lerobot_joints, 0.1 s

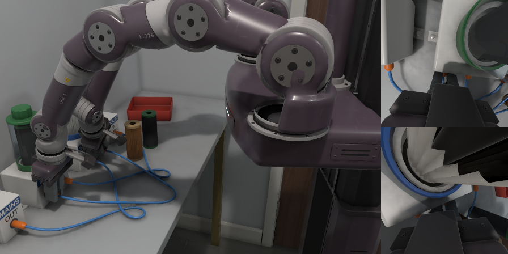R joints -12 65 35 53 -53 43 68, 521 -218 837, 8 -55 -83, -21 -83 52, 14. L joints -17 72 18 55 13 23 -8, 575 12 838, 18 -15 -97, -24 -96 10, 14. Torso joints 821. Base. Camera 195 720 1382, 5 -90 -44, -100 -5 0
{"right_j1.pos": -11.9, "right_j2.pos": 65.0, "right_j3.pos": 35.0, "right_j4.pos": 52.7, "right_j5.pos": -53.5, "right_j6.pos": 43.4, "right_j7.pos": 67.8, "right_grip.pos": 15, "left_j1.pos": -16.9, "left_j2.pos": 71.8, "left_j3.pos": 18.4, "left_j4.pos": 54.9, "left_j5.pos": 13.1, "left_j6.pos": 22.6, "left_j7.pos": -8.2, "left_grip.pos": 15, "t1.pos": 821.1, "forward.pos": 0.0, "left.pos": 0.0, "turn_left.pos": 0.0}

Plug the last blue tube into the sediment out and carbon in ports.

{"right_j1.pos": -12.0, "right_j2.pos": 64.6, "right_j3.pos": 35.6, "right_j4.pos": 53.0, "right_j5.pos": -54.2, "right_j6.pos": 43.0, "right_j7.pos": 68.6, "right_grip.pos": 0, "left_j1.pos": -17.0, "left_j2.pos": 71.1, "left_j3.pos": 19.0, "left_j4.pos": 55.7, "left_j5.pos": 13.4, "left_j6.pos": 21.6, "left_j7.pos": -8.4, "left_grip.pos": 0, "t1.pos": 821.1, "forward.pos": -0.4, "left.pos": 0.1, "turn_left.pos": 0.0}
